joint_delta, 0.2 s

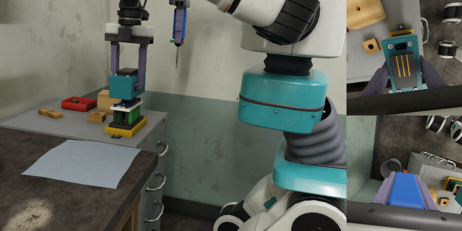R joints 112 52 -90 98 -74 105 -146, 448 -272 258, 0 0 -100, -25 97 0, 42. L joints 110 19 -108 91 -71 79 -13, 466 57 141, 0 0 -100, -99 -17 0, 65. Torso joints 270. Base. Camera -1 836 329, 36 -89 -29, -92 -40 7

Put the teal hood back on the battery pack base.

R501499500499500501500490 L490499495502491491503490 B500500500
